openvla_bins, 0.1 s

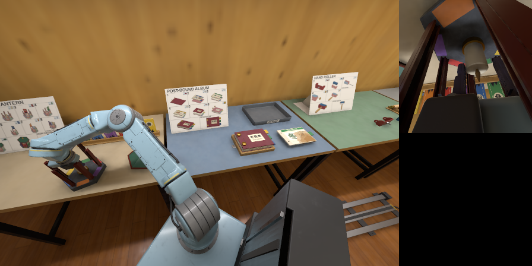R -595 159 691, -6 53 84, -98 15 -16, 47. Camera 680, 0 -72 -69

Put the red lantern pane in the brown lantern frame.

129 127 127 128 128 128 165
